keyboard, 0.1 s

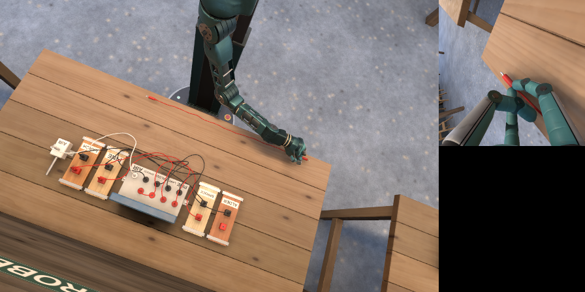R 588 1166 299, 65 72 -24, -68 69 24, 16, tips 0 29 107, 9 5 150, -8 5 150. Base. Camera 1194, 15 95 27, 99 -16 0

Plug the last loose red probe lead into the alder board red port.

> r12 w1 x15
